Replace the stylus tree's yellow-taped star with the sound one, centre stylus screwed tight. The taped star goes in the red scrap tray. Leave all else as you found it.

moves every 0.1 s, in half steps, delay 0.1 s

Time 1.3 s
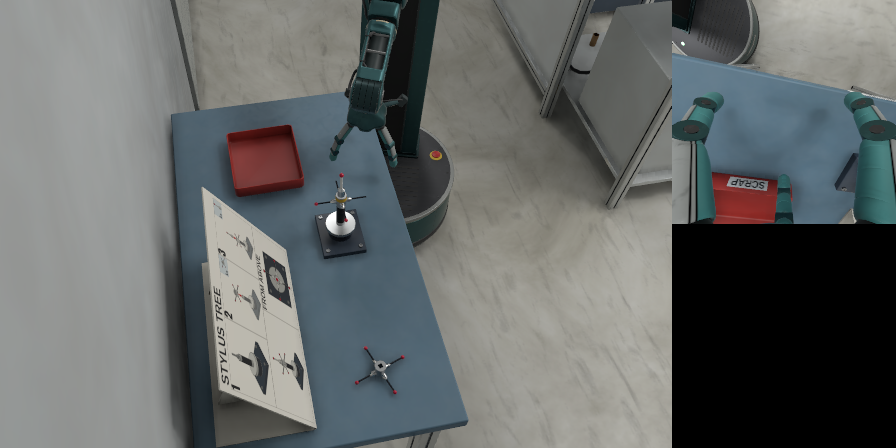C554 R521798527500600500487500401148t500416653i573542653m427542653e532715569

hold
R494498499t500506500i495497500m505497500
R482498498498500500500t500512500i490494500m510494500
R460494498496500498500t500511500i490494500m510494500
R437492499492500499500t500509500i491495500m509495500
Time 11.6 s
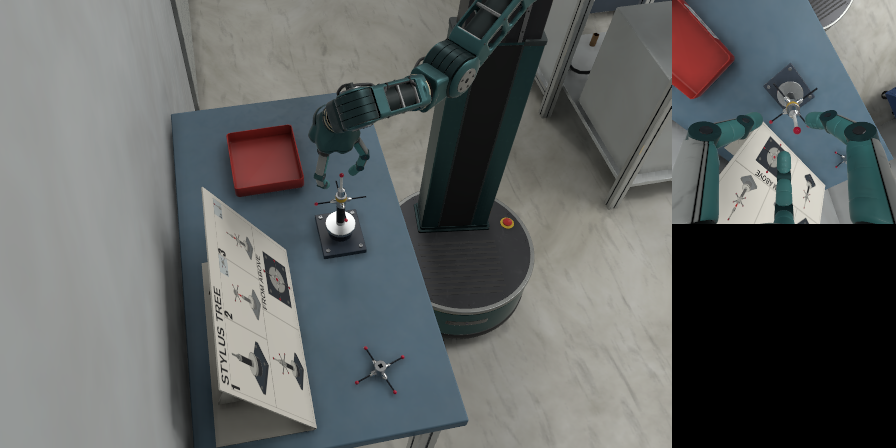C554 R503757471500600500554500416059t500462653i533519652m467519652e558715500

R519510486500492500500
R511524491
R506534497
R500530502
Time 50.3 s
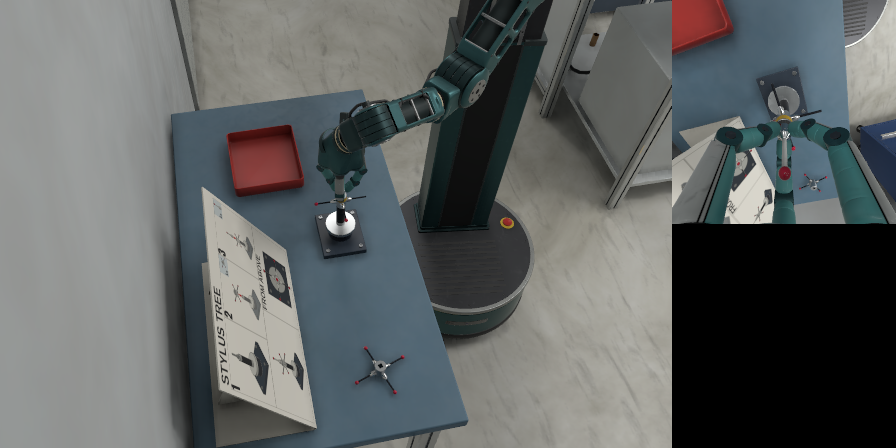C554 R506771470501600500588500452010t500487651i512507651m489506652e567728507

R502498502500384500500
R500498502498392500500t500512493i484491490m517490489
R500496502498430500500t500504498i494497497m506497497
R500496502498478500500t500499500i501500500m499500500
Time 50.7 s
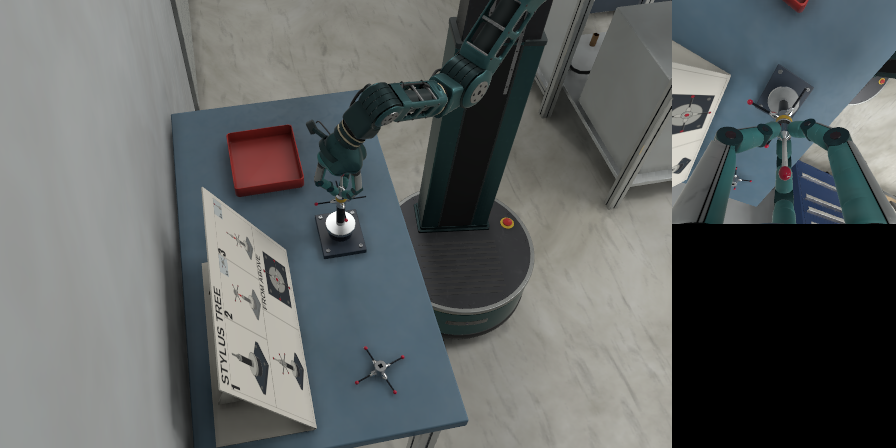C554 R506771470500600501593500538010t500487651i512507651m489506652e570735516

R500498500498538500500t500499500m499501500
R500498500498586500500t500498500i501501500m499501500
R502500500500610500500t500498500i502501500m499501500
R502500500500614500500t500495500i505503500m494503499
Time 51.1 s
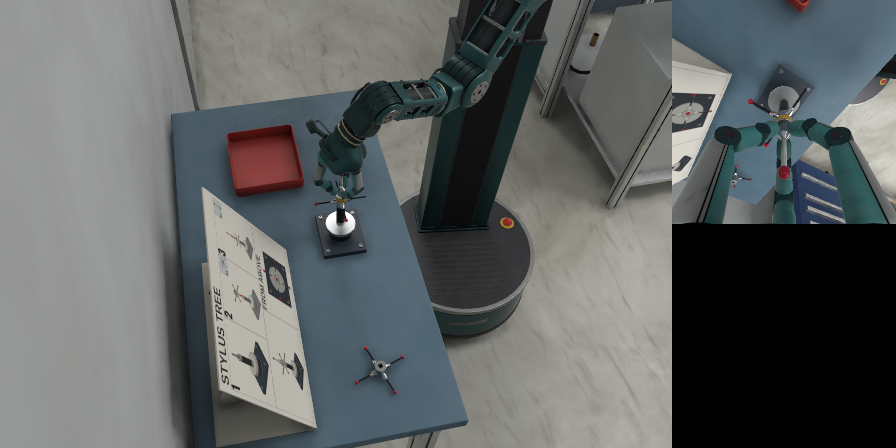C554 R506770471500600499600500503015t500484652i514508651m486508652e570733512

R500500498500614500500t500493500i505503500m494504499
R498500498502614500500t500502501i499499501m502499501
R498500498502614500500t500503501i498499501m502499501
R500498500500606500500
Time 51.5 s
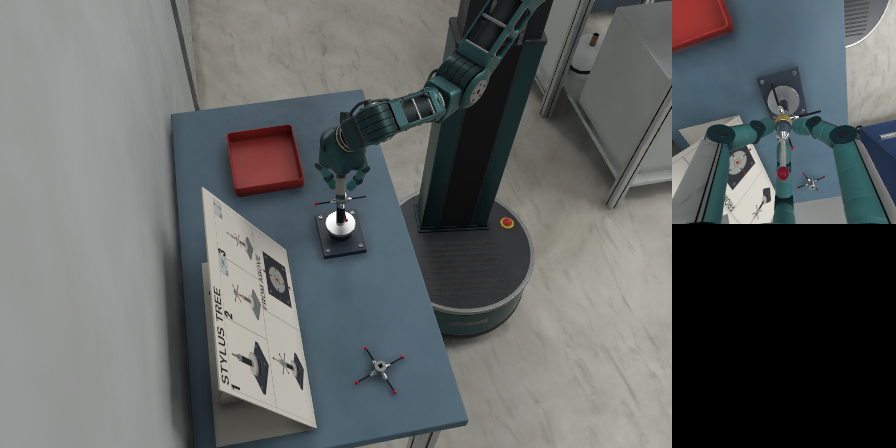C554 R506770471500600500570500428022t500481652i517510652m483510652e563722503

R500498500500568500500t500504500i496498500m504498500
R500498500502528500500t500507497i492495496m509495496
R500500500500508500500t500502500i498499500m502499500
R500498500500498500500t500504498i495497497m505497497
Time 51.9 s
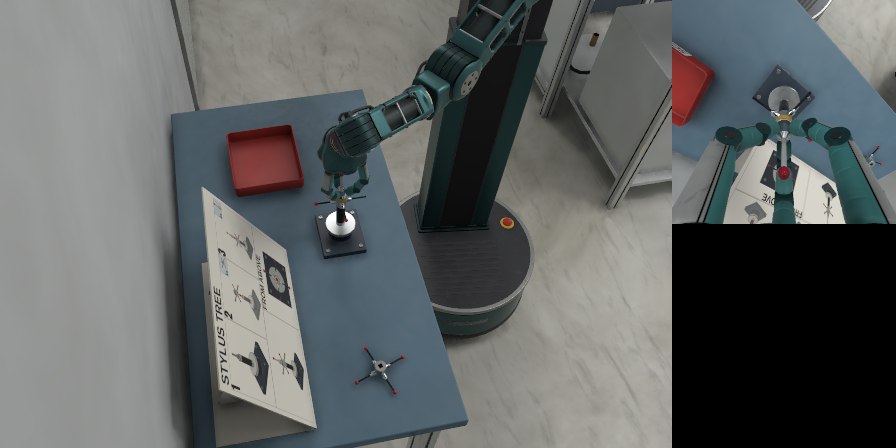C554 R506770471500600500535500406013t500485652i513508652m487507652e560715500

R500498500500456500500t500511495i487492493m513492492
R500500500500412500500t500518490i478487485m522487485
R502498500500390500500t500518490i478487485m522487485
R502498500500386500500
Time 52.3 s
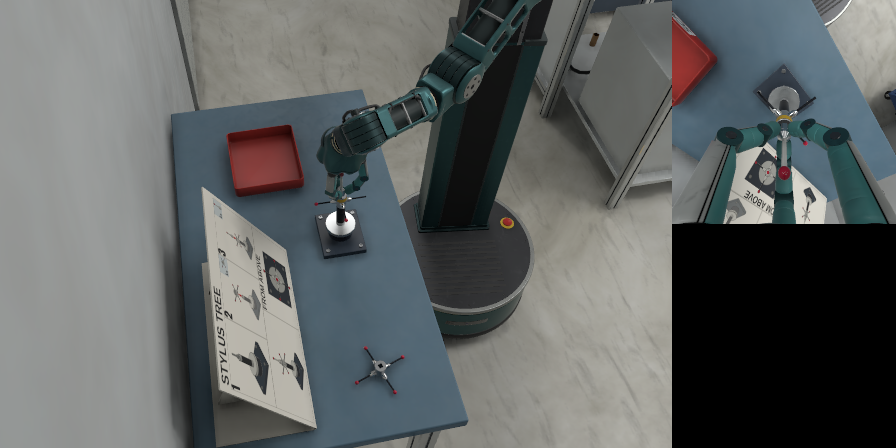C554 R506770470500600500561500421010t500487652i512507651m489507651e563721502

R502498502500384500500m521488486
R502498502498384500500
R500498502498386500500
R500498502498394500500t500513493i483490490m516491490
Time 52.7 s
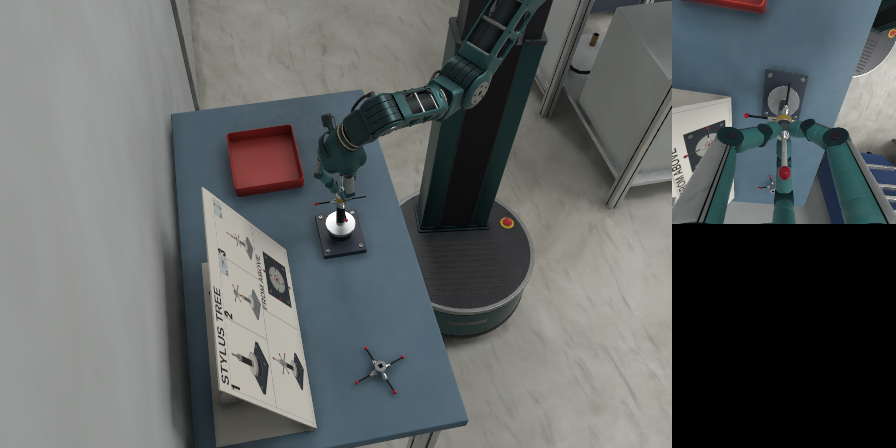C554 R506770470501600500600499502010t500487652i512507651m489506651e570734514

R500500502498430500500t500505498i494496497m506497497
R500500500498478500500t500499500i501500500m499500500
R500502500500538500500t500499500
R502500500500586500500t500498500i501501500m499501500
